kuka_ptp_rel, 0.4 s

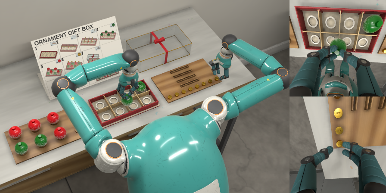R joints 129 124 -105 114 100 -83 16, 374 -501 50, 2 0 -100, 100 -1 2, 23, tips 0 -21 145, 12 20 146, -12 19 146. L joints 129 44 -73 107 -73 95 3, 412 0 121, 0 4 -100, 0 -100 -4, 4, tips 0 12 146, 12 -9 147, -12 -8 147. Torso joints 361. Base. Camera -585 524 1543, 53 -33 -79, -47 -88 5

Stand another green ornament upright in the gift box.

L: PTP_REL {A1 0.30, A2 -5.20, A3 -0.82, A4 -4.11, A5 -1.31, A6 -0.61, A7 0.82}
L: GRIP(0.0)
